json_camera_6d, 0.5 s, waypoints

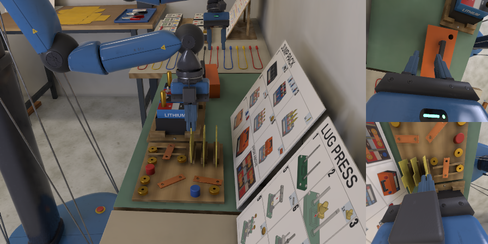R 22 9 896, 4 93 37, -100 0 10, 2. L 127 -286 1279, 3 99 11, -100 2 4, 40. Base. Camera 570, -4 -86 -51
{"right": {"position": [0.022, 0.009, 0.896], "rotation": [-0.092, 0.371, -0.924, -0.995, -0.001, 0.099], "gripper": 0.002}, "left": {"position": [0.127, -0.286, 1.279], "rotation": [-0.040, 0.115, -0.993, -0.999, 0.021, 0.043], "gripper": 0.040}, "base": [0.000, 0.000, 0.000]}

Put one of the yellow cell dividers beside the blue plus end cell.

{"right": {"position": [0.016, -0.083, 0.896], "rotation": [0.338, 0.328, -0.882, -0.936, 0.217, -0.278], "gripper": 0.000}, "left": {"position": [0.127, -0.286, 1.279], "rotation": [-0.040, 0.115, -0.993, -0.999, 0.021, 0.043], "gripper": 0.040}, "base": [0.000, 0.000, 0.000]}
